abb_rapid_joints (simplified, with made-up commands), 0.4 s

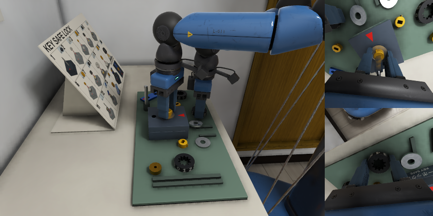R joints -22 0 84 0 -84 36, 406 -85 24, 0 -1 -100, 24 97 -1, 49. L joints -27 24 62 0 -86 -8, 522 -5 80, 0 1 -100, 57 82 0, 32. Torso joints 815. Base. Camera 576 501 426, -7 -83 -55, -100 7 1
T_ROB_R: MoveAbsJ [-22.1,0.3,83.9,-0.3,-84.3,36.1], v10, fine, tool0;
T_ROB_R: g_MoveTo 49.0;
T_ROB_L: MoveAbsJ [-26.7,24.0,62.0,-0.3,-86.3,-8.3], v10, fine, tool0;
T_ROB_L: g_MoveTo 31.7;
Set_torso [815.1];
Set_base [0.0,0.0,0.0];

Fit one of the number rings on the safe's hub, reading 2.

T_ROB_R: g_MoveTo 36.2;
T_ROB_L: MoveAbsJ [-26.7,23.4,64.8,-0.3,-88.7,-8.6], v30, fine, tool0;
Set_base [-0.1,0.2,0.0];
